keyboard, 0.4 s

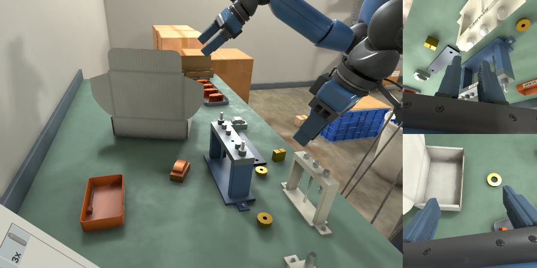R 15 146 839, -72 69 4, -11 -17 98, 94. L 215 240 440, -27 93 26, -72 -1 -69, 27. Base. Camera 399, 2 49 87, 100 -3 0

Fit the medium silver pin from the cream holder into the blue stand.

L> d4 f2 w1
